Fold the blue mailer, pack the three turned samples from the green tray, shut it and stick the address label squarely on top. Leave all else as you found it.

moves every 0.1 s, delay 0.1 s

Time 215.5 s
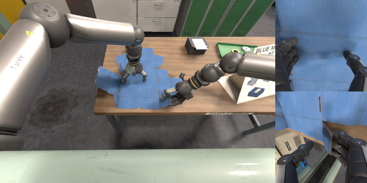C558 R537641327439579490579561499034t500474645i523525647m500525647r477525647e631552286 L493650365499600501600501499102t500560644i523442646m500441646r477440646e442544324 E499558

R477488501499499500500
R475493500m500499500
R474499500i500498499
R474504500i500497499
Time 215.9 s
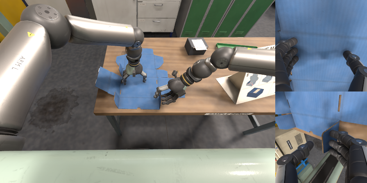C558 R527638327439578488579561499033t500474645i523527647m500525647r477525647e626551293 L493651365500600501600500499102t500560645i523442646m500440646r477440646e442544324 E499558

R475508501
R479512501i500497499
R483514500
R490510500
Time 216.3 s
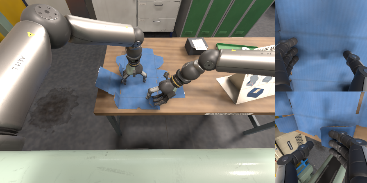C558 R517642327439578488579561499033t500474645i523524646m500525647r477525647e620554299 L493651365500600501600500499102t500560645i523442646m500440646r477440646e442544324 E499558

R499503500t500502500m500498500r500498500
R516490500i500500501r500499500
R530481500t500510497i500497500m500495499r500495499
R531484500504502496500t500517494i500493498m500491497r500491497e520485478
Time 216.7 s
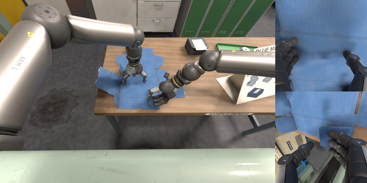C558 R521641327439578488579561499030t500475645i523523646m500523647r477524646e621554299 L494651365500600501600500499102t500560645i523442646m500440646r477440646e442544324 E499558

R524493499508503492500t500517494i500492498m500491498r500491498e513486484
R511499499510503490500t500494502i500502501m500503501r500502501
R503502499512504488500
R500504498513504487500
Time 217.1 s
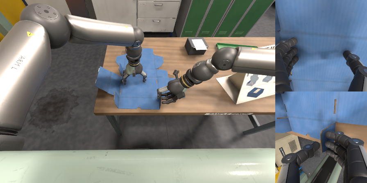C558 R529638327448586501586552503015t500485642i523519645m500518646r477519645e627548292 L493651365500600501600500499102t500560645i523442646m500440646r477440646e442544324 E499558

R500503498512504487500
R499504497512505487500
R499504498513505487500
R499504498513504487500
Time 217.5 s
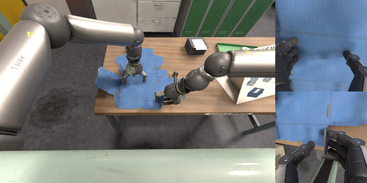C558 R530639326466592521594533505027t500477645i523522646m500522646r477522646e623546296 L493651365500600501600500499102t500560645i523442646m500440646r477440646e442544324 E499558

R500504498513504487500e464490532
R500505498513505487500
R500505498512505487500
R500505497512505487500
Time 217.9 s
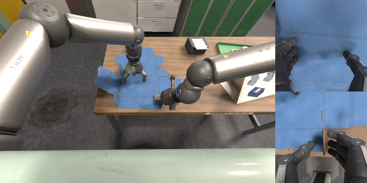C558 R531640326486590541599514503028t500477645i523522646m500522646r477522646e608542309 L493649365500600501600500499102t500560645i523442646m500440646r477440646e442544324 E499558

R500504498512504488500
R499502500507502492500
hold
R501501500500501499500
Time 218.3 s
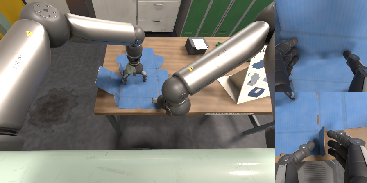C558 R532641325499585553600500500028t500477645i523522646m500522646r477522646e582540322 L494650365500600501600500499102t500560645i523442646m500441646r477440646e443544324 E499558

hold
hold
hold
hold
